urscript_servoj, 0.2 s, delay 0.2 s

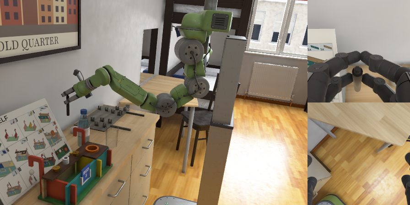R joints 91 -6 96 15 54 -106 81, 161 -722 225, 34 -28 -90, -71 -71 -5, 126, tips 18 -74 147, 18 74 147, -18 74 147, -18 -74 147. L joints 23 -20 62 80 47 -83 91, 618 326 262, 82 -5 -57, -5 -100 1, 0, tips 19 8 146, 18 -5 146, -18 -15 147, -18 12 146. Torso joints 762. Base. Camera -90 1394 686, 24 -92 -32, -96 -28 9
servoj([1.5857, -0.1132, 1.6800, 0.2546, 0.9420, -1.8502, 1.4053]) # right
rq_move(0) # right
set_thumb([0.018, -0.074, 0.147]) # right
set_index([0.018, 0.074, 0.147]) # right
set_middle([-0.018, 0.074, 0.147]) # right
set_ring([-0.018, -0.074, 0.147]) # right
servoj([0.4034, -0.3542, 1.0738, 1.3878, 0.8182, -1.4531, 1.5815]) # left
rq_move(255) # left
set_thumb([0.019, 0.008, 0.146]) # left
set_index([0.018, -0.005, 0.146]) # left
set_middle([-0.018, -0.015, 0.147]) # left
set_ring([-0.018, 0.012, 0.146]) # left
set_torso([0.762])
set_base([0.000, 0.000, 0.0000])

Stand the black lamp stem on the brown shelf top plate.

servoj([0.6326, -0.3699, 1.0706, 1.3943, 0.9153, -1.4912, 1.4954]) # left
rq_move(254) # left
set_thumb([0.019, 0.006, 0.145]) # left
set_index([0.018, -0.001, 0.144]) # left
set_middle([-0.018, -0.011, 0.145]) # left
set_ring([-0.018, 0.008, 0.145]) # left
set_base([0.000, 0.000, -0.0001])
